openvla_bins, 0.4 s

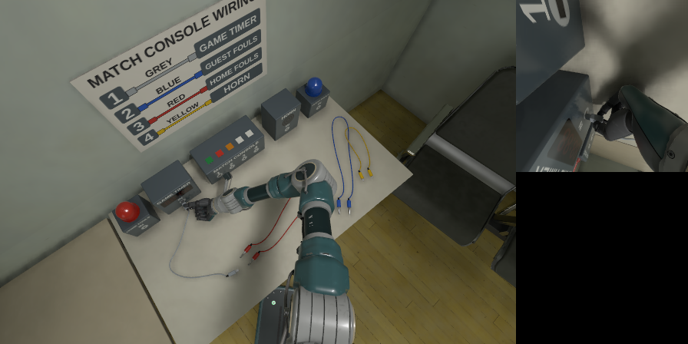R -272 135 1033, -100 4 6, 7 39 92, 3, tips 16 33 124, 16 57 126, 7 45 65, -10 42 58, -22 41 52. Base. Camera 1042, -4 -38 -92

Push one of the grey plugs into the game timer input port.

129 130 132 128 128 128 0 128 128 128 128 128 128 128 128 128 128 128 128 128 128 128 128 128 128
